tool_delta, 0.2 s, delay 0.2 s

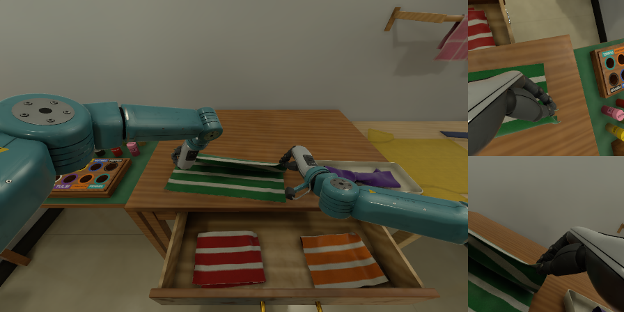R 167 402 412, -26 78 57, 9 -57 82, 0, tips 15 43 125, 21 51 126, 6 48 126. L -203 401 455, -59 41 69, 6 -83 55, 0, tips 15 -47 124, 23 -53 126, 3 -44 124. Base. Head 0 42. Camera 1306, 0 67 74, 100 0 0

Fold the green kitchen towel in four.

R500463502494498499500t504534484i498478490m499488494 L509467491502499502500t503474486i496521490m503508495
